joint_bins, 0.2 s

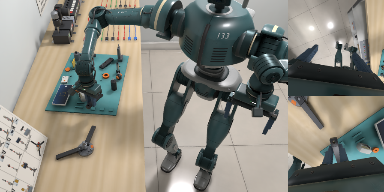R joints 50 77 -66 105 -102 77 25, 391 -404 90, 0 1 -100, 5 -100 -1, 19. L joints 129 57 -107 112 -65 98 -127, 387 253 372, 0 0 -100, 0 -100 0, 110. Torso joints 394. Base. Camera 1003 269 1025, -59 -37 -71, -53 85 0

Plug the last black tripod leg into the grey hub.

146 107 123 116 127 143 189 0 128 128 128 128 128 128 128 255 128 128 128 128
